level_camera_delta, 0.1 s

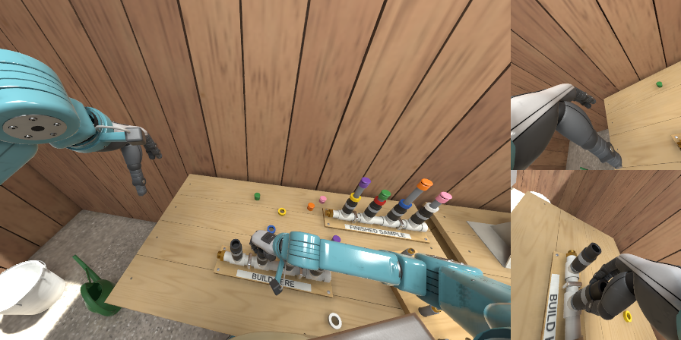R 22 574 220, 0 100 0, -68 0 74, 29, tips 8 25 124, 22 67 125, 5 70 126. L -239 261 281, 0 100 0, 17 0 -98, 96, tips 15 12 123, 21 -106 124, 4 -106 125. Base. Camera 701, 0 68 73, 100 0 0

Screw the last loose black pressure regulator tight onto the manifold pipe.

R501499501501503500485t520549474i498469486m500478491 L500500500 B500500500
